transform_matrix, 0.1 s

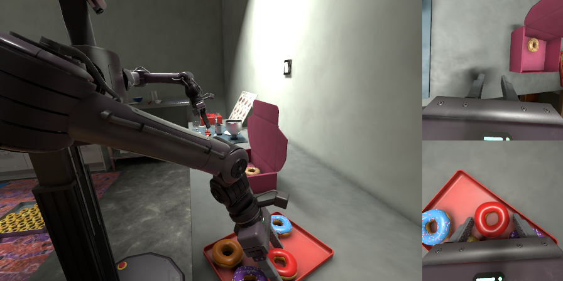R 491 -418 25, 43 -24 -87, -49 -87 0, 82. L 472 308 168, 28 -40 -87, -7 -92 39, 35. Base. Camera 306 -732 431, 16 94 -31, 98 -19 -6
right matrix: 0.757 -0.487 0.435 0.491 -0.423 -0.873 -0.242 -0.418 0.497 -0.001 -0.868 0.025; gripper: 0.082
left matrix: 0.957 -0.072 0.281 0.472 0.047 -0.917 -0.395 0.308 0.286 0.391 -0.875 0.168; gripper: 0.035
base: 0.000 0.000 0.000

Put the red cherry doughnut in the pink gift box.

right matrix: 0.757 -0.487 0.436 0.492 -0.423 -0.874 -0.240 -0.419 0.498 -0.003 -0.867 0.022; gripper: 0.078
left matrix: 0.957 -0.073 0.281 0.472 0.047 -0.917 -0.396 0.308 0.287 0.392 -0.874 0.169
